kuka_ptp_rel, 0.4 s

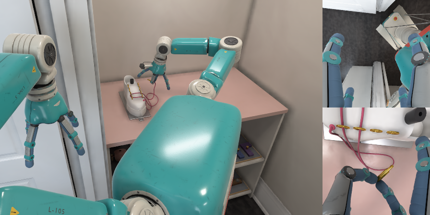R joints 107 121 -105 118 -85 72 -79, 359 -544 126, 24 -6 -97, 7 -99 8, 2, tips 0 -7 111, 82 0 118, 0 8 111, -83 0 119. L joints 149 73 -94 116 -36 96 -19, 282 191 353, -1 0 -100, 0 -100 0, 126, tips 0 73 123, 73 0 123, 0 -73 123, -73 0 123. Torso joints 320. Base. Camera -97 507 761, 30 -77 -57, -92 -39 5

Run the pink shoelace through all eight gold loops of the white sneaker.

R: PTP_REL {A1 0.79, A2 2.79, A3 -6.76, A4 2.87, A5 -0.27, A6 -16.20, A7 -32.08}
R: GRIP(0.0)
R: SET_index({index_x -1.3, index_y 0.0, index_z 0.5})
R: SET_ring({ring_x 1.0, ring_y 0.0, ring_z 1.0})
L: PTP_REL {A1 -0.01, A2 -0.02, A3 0.00, A4 -0.05, A5 -0.01, A6 0.02, A7 -0.03}
